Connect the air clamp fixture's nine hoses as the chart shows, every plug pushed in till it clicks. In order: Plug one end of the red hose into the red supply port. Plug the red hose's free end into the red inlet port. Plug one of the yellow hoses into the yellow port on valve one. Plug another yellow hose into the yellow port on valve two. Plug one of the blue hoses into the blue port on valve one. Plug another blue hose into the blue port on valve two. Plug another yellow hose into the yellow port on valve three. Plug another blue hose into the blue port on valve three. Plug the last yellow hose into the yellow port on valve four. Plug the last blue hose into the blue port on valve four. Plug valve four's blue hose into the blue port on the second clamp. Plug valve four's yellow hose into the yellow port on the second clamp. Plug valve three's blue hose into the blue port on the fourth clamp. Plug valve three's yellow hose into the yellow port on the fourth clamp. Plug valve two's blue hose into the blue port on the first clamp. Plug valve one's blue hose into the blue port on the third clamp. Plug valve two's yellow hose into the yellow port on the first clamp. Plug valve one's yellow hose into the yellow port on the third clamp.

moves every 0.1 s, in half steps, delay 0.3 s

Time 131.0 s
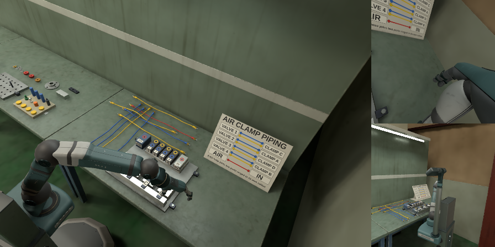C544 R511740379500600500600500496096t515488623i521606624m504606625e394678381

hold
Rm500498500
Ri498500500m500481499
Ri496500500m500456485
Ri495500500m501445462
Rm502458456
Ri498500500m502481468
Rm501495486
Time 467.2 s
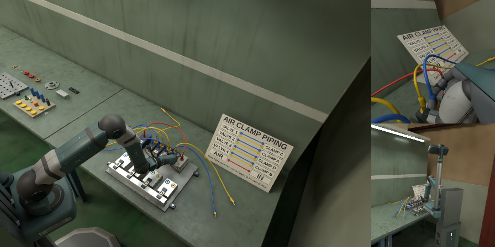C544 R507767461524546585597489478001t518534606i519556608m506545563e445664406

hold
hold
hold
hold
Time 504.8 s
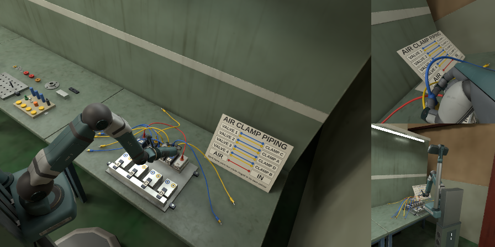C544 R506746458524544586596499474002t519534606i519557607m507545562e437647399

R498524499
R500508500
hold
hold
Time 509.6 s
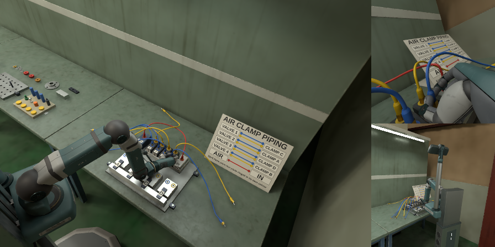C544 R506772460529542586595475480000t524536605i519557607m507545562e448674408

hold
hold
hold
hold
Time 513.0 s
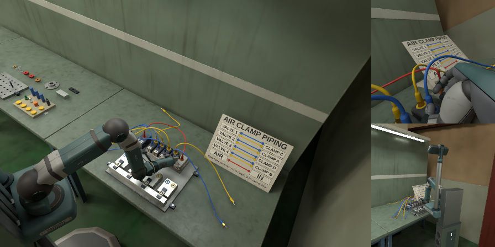C544 R505770458529542586595476480012t515528606i517566607m507543574e448671407

R503392490497502498500
R506392489494500498500
R507392488491502498500
R509392487490502497500
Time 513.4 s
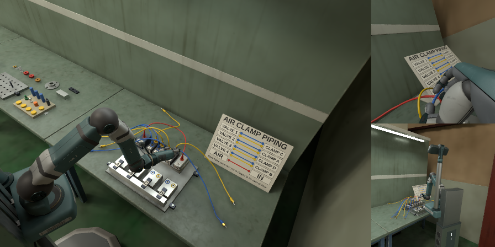C544 R504747454531543585594475478012t517528606i517566607m507543574e441652401

R515392483488502496500
R517394480486502495500
R523400472480502493500
R533410462472502491500
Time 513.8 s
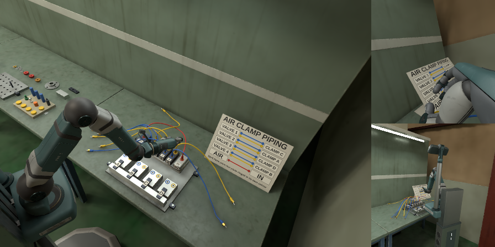C544 R506723451533548582594472479012t517528606i517566607m507543574e427634390

R540430452467502491500
R545454449464502491500
R546476447464502491500
R546492447463502493500
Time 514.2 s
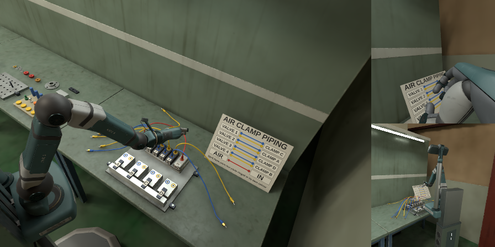C544 R512702444537559572591463483012t517528606i517566607m507543574e414623379

R546504447463500493500
R548514446465500494500
R549524444464498495500t500498500i500502500
R548532446462498497500
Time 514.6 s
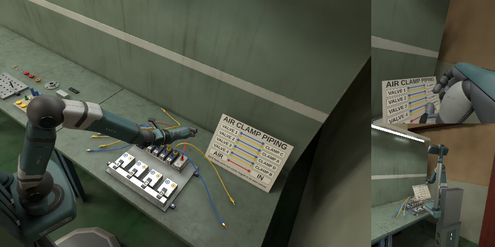C544 R522699432541574553589455494012t517528606i517566607m507543574e411621375

R548540446462496497500t500498500
R549548444462496497500
R549556444462494497500
R549560444464494498500
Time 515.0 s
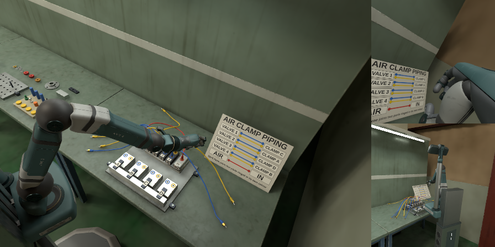C544 R533705420543585532587452509015t517526606i517568608m507543574e417623374

R549562444464492498500
R548564446463492500500
R549566444464490501500
R549564444464490501500
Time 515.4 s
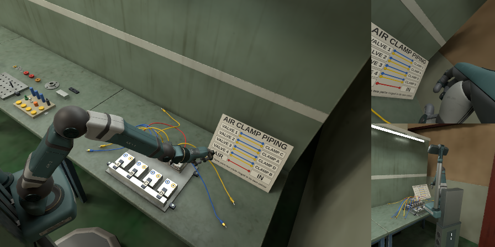C544 R543718408543590509586456526015t517526606i517568608m507543574e427629374

R547564443466490502500
R547564443465488504500
R549566444465486504500
R549566444465486504500
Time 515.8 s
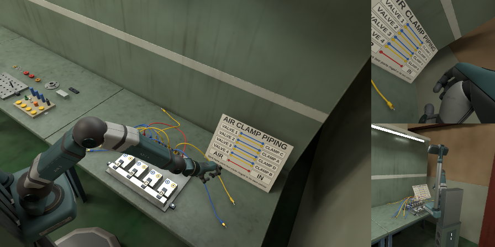C544 R554732395542590487584467544015t517526606i517568608m507543574e439638373

R548570446468486503500
R544576448469486505500
R539586454472486504500
R532594464478490503500
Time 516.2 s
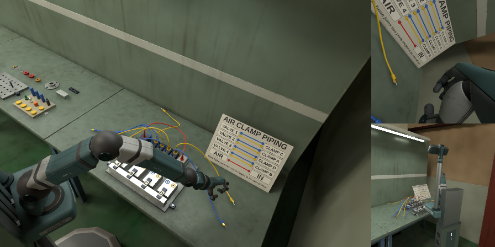C544 R565747382542585468579483559015t517526606i517568608m507543574e450650370

R522598474486492502500
R512594484493496500500
R505580494496498499500
R501560498
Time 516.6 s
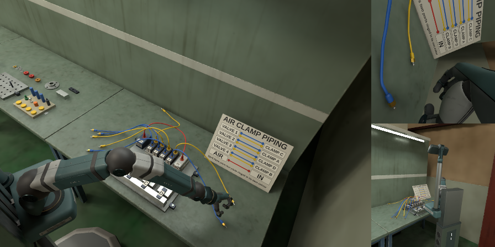C544 R573766373542580457573498568015t517526606i517568608m507543574e460667368

R499536502
R499514502
hold
hold
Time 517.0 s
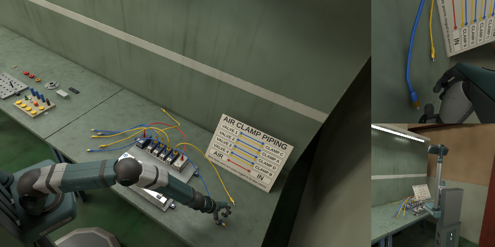C544 R574782371542579455572501569015t517526606i517568608m507543574e465681367

hold
hold
R499500502
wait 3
R498522499
R498542496500502500500
R500542497
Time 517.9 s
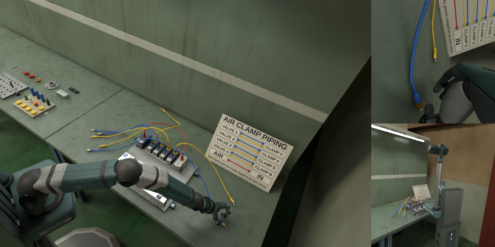C544 R574783371543579455572500569015t517526606i517568608m507543574e465682368

R498530499
R498516499500500500500
R500506500
hold
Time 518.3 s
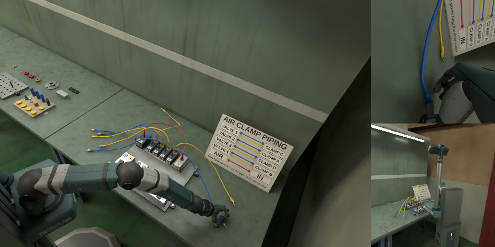C544 R573789371542579455573500569015t517526606i517568608m507543574e466687367

hold
R500504500
Rt501505501i500496501
hold
Rt501504500i501496500
R498504499t501502500i501495500
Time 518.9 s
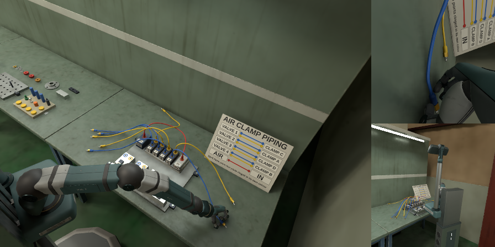C544 R573791371542579455573500569015t517526606i517568607m507543574e466689367

Ri501495500
Rt500502500
Rt500503500i500495500
Rt500503500i500495500
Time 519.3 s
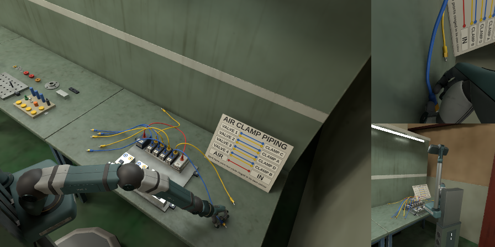C544 R573791371542579455573500569009t517530606i518564607m507543574e466689367

Rt500503500
Rt501500500i500500501
Rt501501499i500498499m500500499
Rt501504497i501496497m500500497
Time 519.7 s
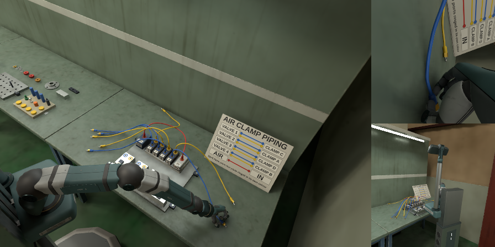C544 R573791371542579455573500569004t517532606i518559607m507543574e466689367

Rt501506497i501494497
Rm500500497
Rt501506498i501493498m500500497
Rm500500497
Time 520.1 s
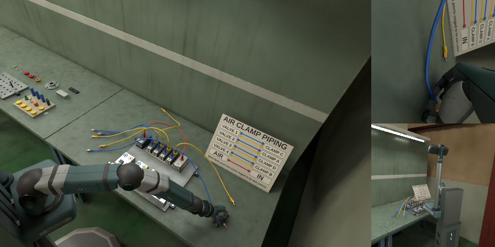C544 R573791371542579455573500569002t517533606i518558607m507543573e466689367

Rm500500497
R500500497t501508496i502491496m500500497
R500480497t502515492i503486492m500500497
R500454500t503520487i504481487m500500497
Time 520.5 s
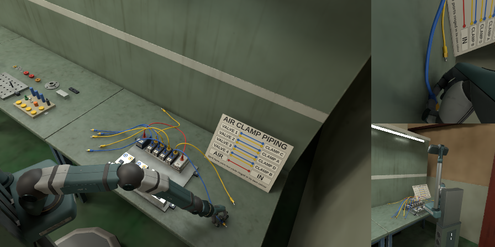C544 R573791371542579455573500569002t517534606i518558607m507544569e466689367

R496430505506504499500t502517490i503484490m500500497
R488420509511508498500t502514492i503487492m500500497
R482430514518514499500t501512494i502489494m500501498
R476446519527518497500
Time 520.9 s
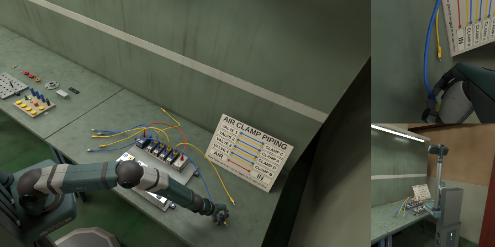C544 R573786371542579455573500569002t518534606i519557608m507544566e466684367

R473456523530520497500t501511494m500501499
R472460524531520498500i502490494
R472462524531520498500
R472464524531520498500
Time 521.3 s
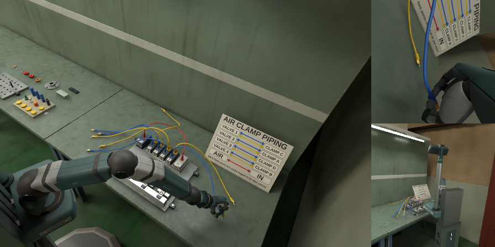C544 R569770375539585464580487559002t517534607i518557608m507544563e462670368

R473464523531518498500
R473464523531518498500
R472464524533518499500
R472464524533518499500
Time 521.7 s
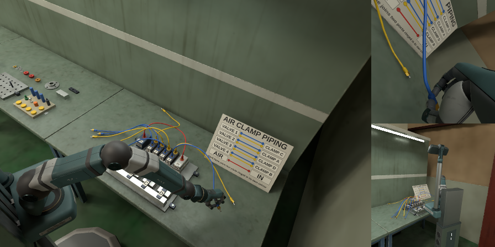C544 R562762381537591480587474541002t517534607i518557608m507545562e457660369

R471464523532518501500
R471464523532516501500
R472464524533516499500
R472464524533516499500
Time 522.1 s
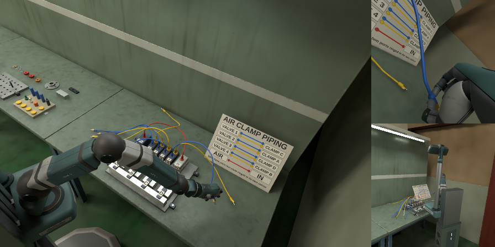C544 R556754386536593497591465521002t517534607i518557608m507545562e452652370

R472464524533516499500
R472464524533516499500
R471466523533514499500
R471466523533514502500
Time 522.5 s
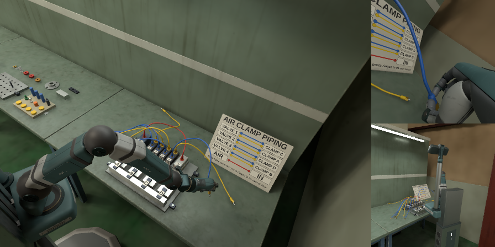C544 R550746392537591516593462501002t517534607i518557608m507545562e446645371

R472464524534514501500
R471466526534512501500
R471466526533512502500
R471466523535512503500
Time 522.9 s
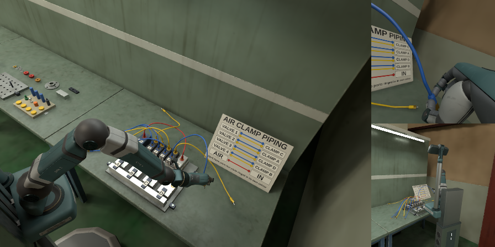C544 R544738398540585534591465481002t517534607i518557608m507545562e440639372

R469466525536512502500
R470468527536510502500
R469468529535510503500
R462468532535508503500
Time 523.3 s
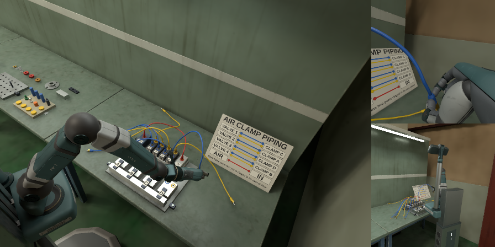C544 R537730403544574552589473463002t517534607i518557608m507545562e434634372

R444472543532502504500
R427480555529498504500
R419488562520492503500t501512494i502489493
R417498563513488502500t502514493i503487492m500500501
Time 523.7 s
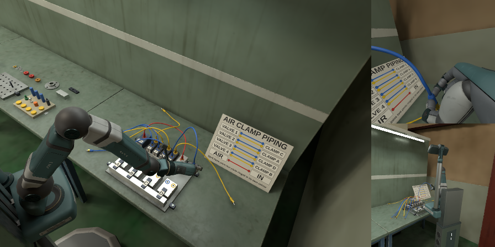C544 R530723411546559566587486452002t517534607i518557608m507545562e428630373

R414506563506484502500t502516491i503485490
R411512564502482501500t503518490i504483489
R410512565500480500500t503520488i504482487
R411512566500478500500t503522486i504480485
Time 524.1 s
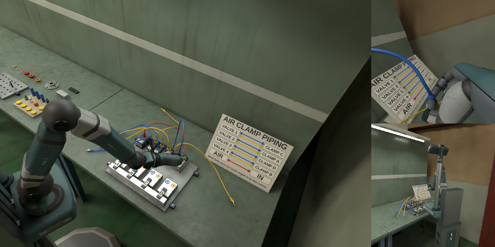C544 R512720423541550577590495456002t517534607i518557608m507545562e420625376

R411512566500478500500
R411516564500478500500
R413524560497478500500
R417536555497478500500
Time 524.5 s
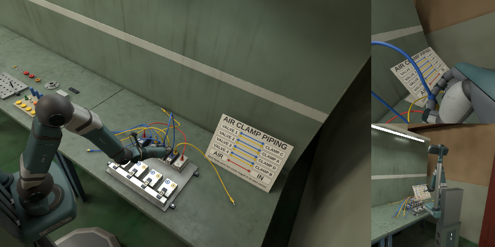C544 R492723436529550582595495469002t517534607i519557608m507545563e414623379

R424558546494480501500
R435578531493482502500
R449586519494486501500t503520488i504481487m500500499
R460588508494490501500t502518489i503483488
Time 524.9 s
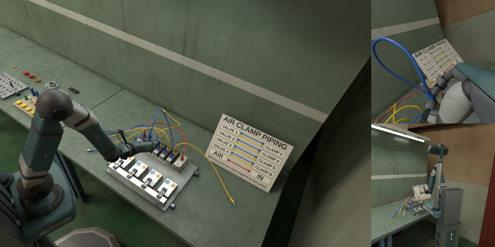C544 R474729448516551585599495485002t517534607i519557608m507545563e412624385

R468582499494494501500t502514492i503486491m500501498
R475576494497496500500t501510495i502490494m500501499
R480572490
R486564489m500500501
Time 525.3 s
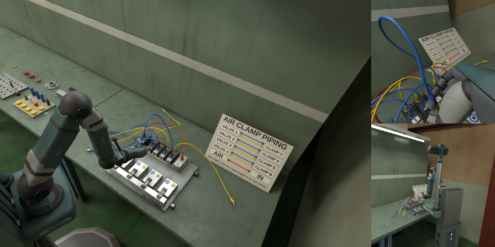C544 R464748450508555583600495494002t517534607i519557608m507545562e421634398

R488554489
R490542490
R495524494
hold
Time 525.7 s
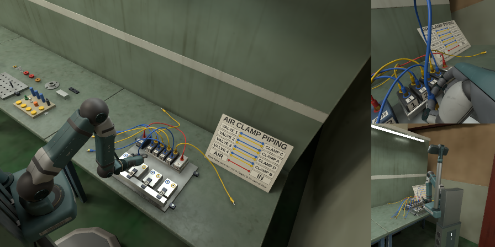C544 R460763448507556583600495495002t517534607i520557608m507546562e431648408

hold
hold
hold
hold
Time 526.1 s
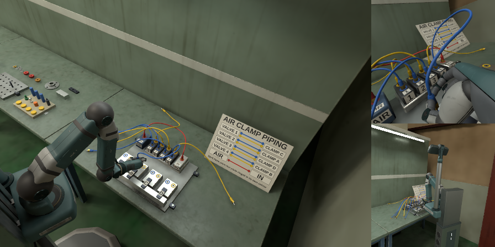C544 R459767447507556583600495495002t517534607i520557608m507546562e434654411

hold
hold
R505510504499498494500
R508518506500498490500
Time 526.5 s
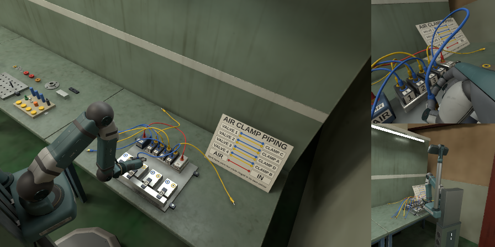C544 R459767447507556583600495495002t517534607i520557608m507546562e434654411

R506518505500498493500
R504514501
R501510498500500497500
R500510500
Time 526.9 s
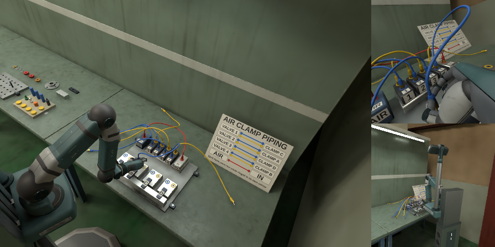C544 R460770448509556583599491496002t517534607i520557608m507546562e436658412

Rt502513494i502488493
Rt502515492i502486491
Rt502517491i504484490
Rt501519490i504482488
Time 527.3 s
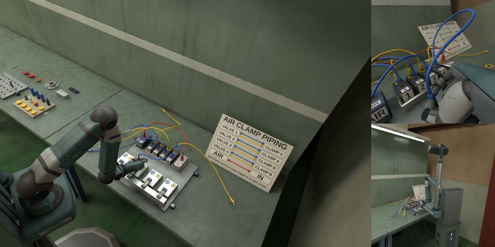C544 R460771448509555583599489496002t518534606i520557608m507546562e437661413

Rt501520488i505481486
Rt501521487i505480485
hold
hold
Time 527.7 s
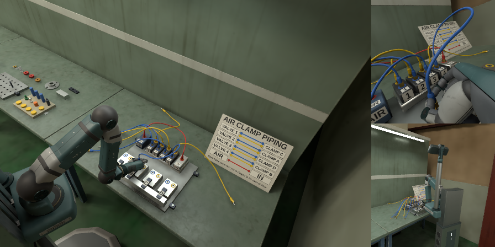C544 R460771448509555583599489496002t520535606i518557608m507546562e437661413

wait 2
Rt500517490i504482488
R498506499t499513493i503486491
R496508495t499510495i503488493
R494508491t498508496i502490494
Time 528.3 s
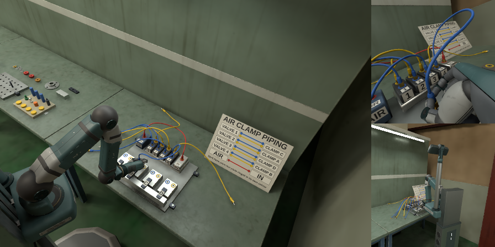C544 R460771448509555583599489496002t520535606i518557608m507546562e437661413

Rt498507497i502491495
R498508496t498506497i502492495
Rt498505498
Ri501493496
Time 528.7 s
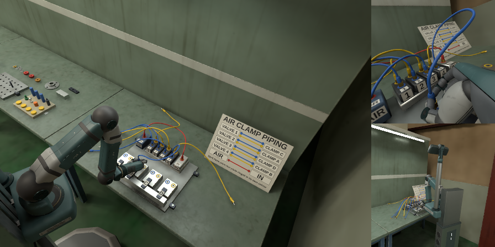C544 R460772447510555583599489496002t519534606i519557608m507546562e437661413

hold
Rt499504499
R499498502t500510496i502489494m500499502
R500484500t501517491i503483489
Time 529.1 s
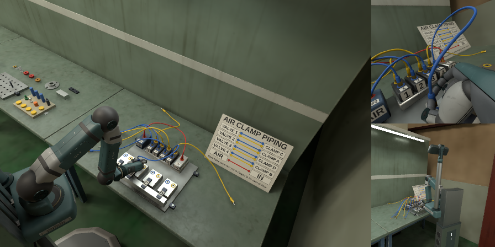C544 R460772447510555583599489496003t518534606i519557608m507546562e438662413

R500474500t501520489i502481487
R500470500t501515492i500485490m500500499
R502478501501500498500t501511495i501488492m500501498
Rt502510496i501489493
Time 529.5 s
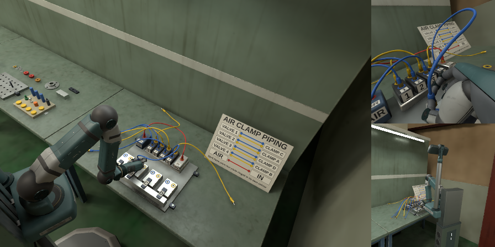C544 R460770447510556582599489496002t517534606i521557608m507545564e437660413

R500498500m500500499
hold
hold
hold
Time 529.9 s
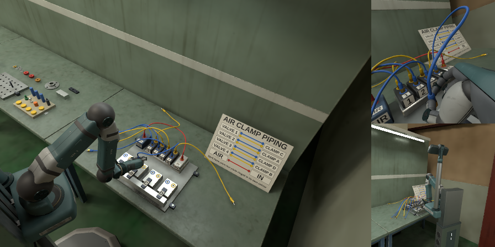C544 R460766447510555583599489496002t517534607i520557608m507546562e435656411

hold
hold
hold
R500508500494500505500
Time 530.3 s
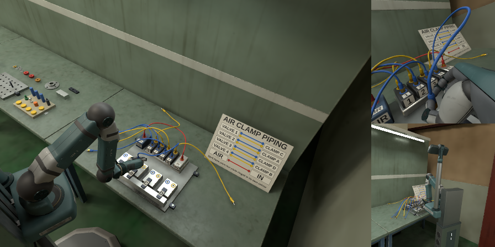C544 R460766447510555583599489496002t518534607i518557608m507545562e435655411

R498516499488498509500
R497518498487498511500t501511494i503488492m500500501
R497518498487498511500i502489493
R498514499491500506500t500510495
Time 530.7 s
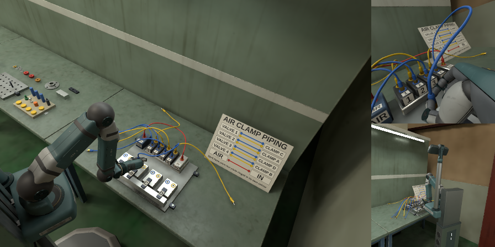C544 R460767447508558581600491496002t518534607i518557608m507545562e435655411

R500512500496500502500
R501512498
R500512500
Rt501511494i503488492
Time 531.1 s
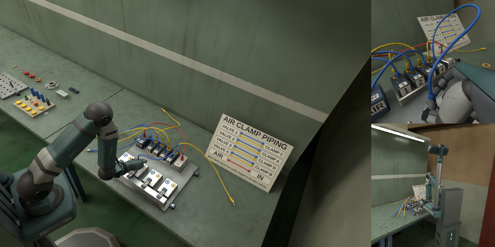C544 R459771447504564577600496498002t518534607i518557608m507545563e434653410

Rt501514493i503486491
Rt501516491i503485489
R498504499499500502500t501518490i504483488
Rt501520488i504481486
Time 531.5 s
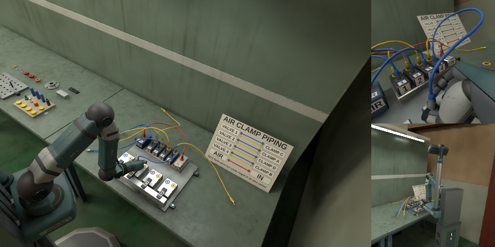C544 R459773447504564577600496498002t518533607i518557608m507545563e435655411

R500504500t502522487i504480485
hold
R500506500499500502500
R502508501494500505500
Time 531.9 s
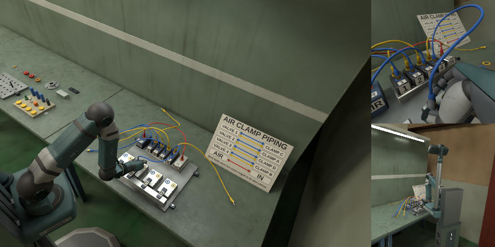C544 R459773447504564577600497498002t518534607i519557608m507545563e435655411

R500512503491498506500
R499512502494496498500
R498514499498494489500
R498518499499494484500
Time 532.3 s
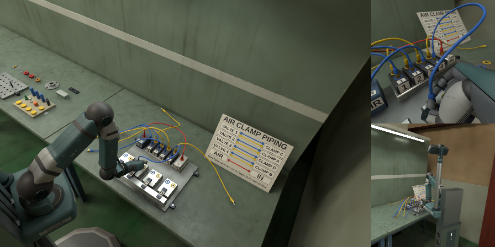C544 R459774447502566575600499498002t519534607i519557608m507545563e434654410

R498522499499494484500
R500522500499494484500t499521486i504481488
R499524502499494487500
R499518502500496490500
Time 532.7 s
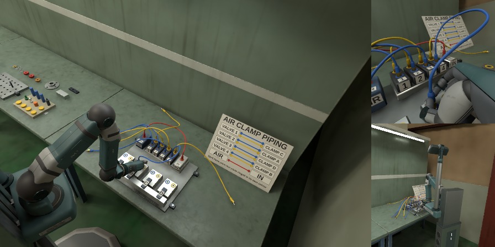C544 R460775447505567574599490502002t522534607i519556607m507545563e435657412

R500518500
hold
hold
R500510500t498511495i502490495
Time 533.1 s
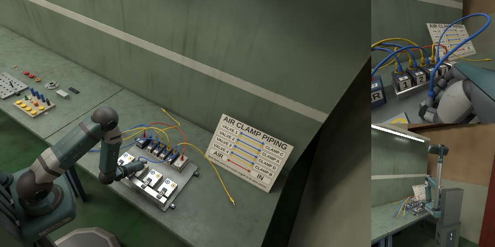C544 R460776447509566574598480505001t524535606i519556607m507545563e438662414

R500504500t499500500i500499500
R499502502t500497500i499502500
Rt500496501i499504500
Rt498493500i499509500m500499503
